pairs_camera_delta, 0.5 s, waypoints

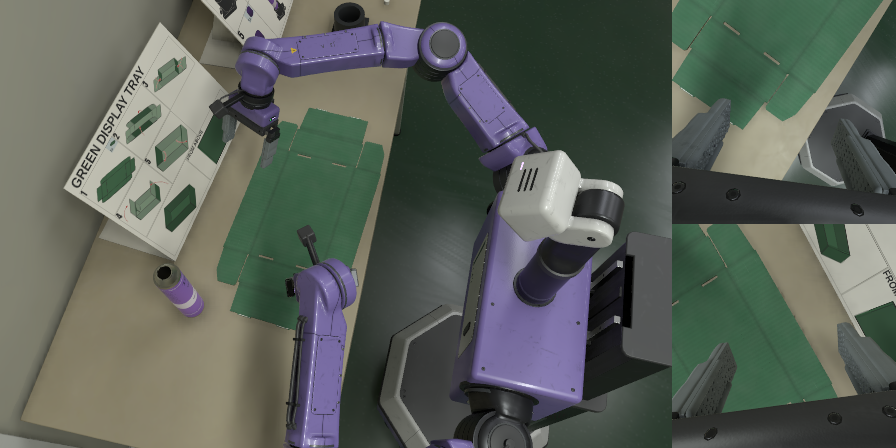R -185 -159 1237, -22 67 71, -80 -55 26, 94. L -29 106 1105, -7 4 100, 99 -15 7, 94. Base. Camera 1225, -3 -42 -91

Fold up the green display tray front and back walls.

R: position x=+3 y=+67 z=+78 rotation rx=+16.0 ry=+2.0 rz=-24.8 | L: position x=+52 y=-127 z=+154 rotation rx=-20.7 ry=+5.6 rz=+18.8 | base forward=+0 left=+0 turn_left=+0.0
